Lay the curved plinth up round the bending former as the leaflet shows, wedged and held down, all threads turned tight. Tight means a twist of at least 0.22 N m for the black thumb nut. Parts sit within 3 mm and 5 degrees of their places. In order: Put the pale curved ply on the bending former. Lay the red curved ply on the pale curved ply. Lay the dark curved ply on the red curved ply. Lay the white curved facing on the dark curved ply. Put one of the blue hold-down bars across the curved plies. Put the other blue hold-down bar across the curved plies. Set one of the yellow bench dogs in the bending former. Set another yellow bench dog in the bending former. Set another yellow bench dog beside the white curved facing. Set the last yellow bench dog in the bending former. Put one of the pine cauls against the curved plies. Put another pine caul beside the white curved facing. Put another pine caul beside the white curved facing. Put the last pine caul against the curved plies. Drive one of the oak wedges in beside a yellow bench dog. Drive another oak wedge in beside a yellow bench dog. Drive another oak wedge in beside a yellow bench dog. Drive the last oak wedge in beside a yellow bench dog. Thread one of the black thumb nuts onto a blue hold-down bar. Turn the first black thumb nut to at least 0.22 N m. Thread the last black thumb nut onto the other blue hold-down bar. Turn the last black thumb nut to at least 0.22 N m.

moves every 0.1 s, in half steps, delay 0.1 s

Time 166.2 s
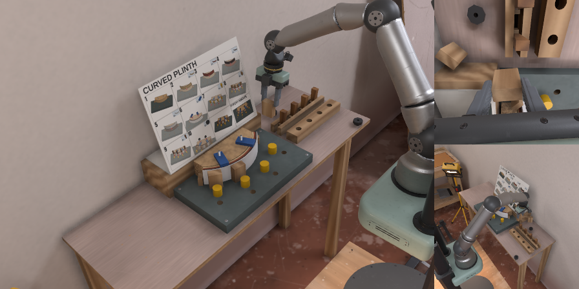C538 R531740609490599490574501433043e608645573

R491512384498562500500
R492514382500564500500
R489512386500566500500
R484510393498568500500
R471510403498570500500
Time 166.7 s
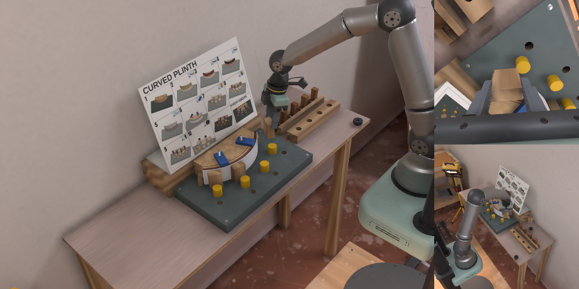C538 R529742578486599498521501402043e609636552

R460510409500570500500
R455508424500566500500
R460506444498560500500
R470508464498546500500
R479508480500530502500
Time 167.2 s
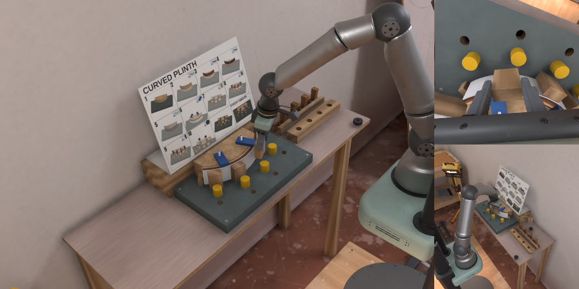C538 R519744555488599506459500409043e601637541

R489504492500514502500
R496500497500504500500
hold
hold
R500514502
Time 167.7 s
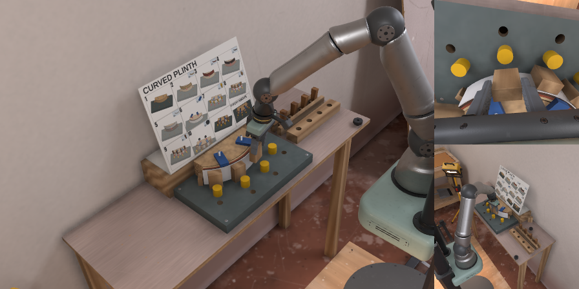C538 R516745552488599507447500415043e598638539

R497530504
R495536503
R498532502
R498522502
R498514502
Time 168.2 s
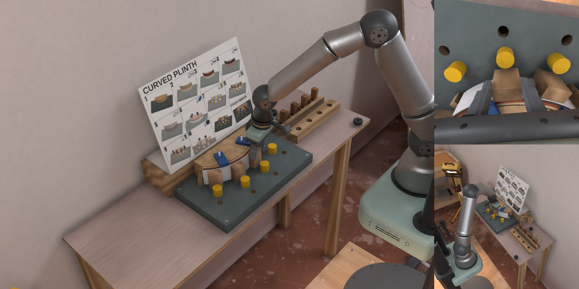C538 R515753553488599507447500415043e593640540

R498506502
R500502500
hold
R500500500
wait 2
R500500500500500500510
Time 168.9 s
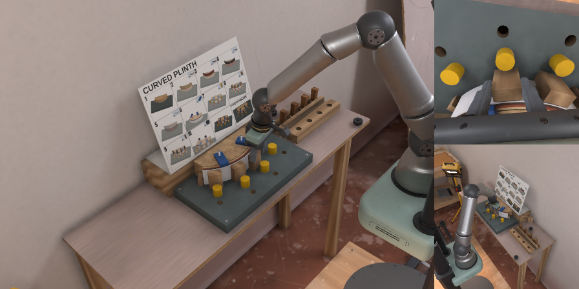C538 R515754553488599507447500415043e593641541

hold
hold
hold
R500488500
R502468500
R510456520502494502500
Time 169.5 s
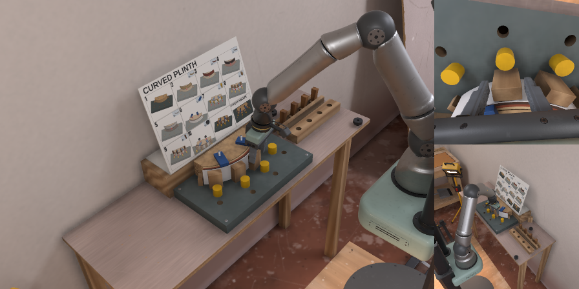C538 R515752553488599507447500415053e595639540

R523460553503486505500
R533470584503480507500
R536482598502474511500
R533492608504472511500
R528498613504474511500
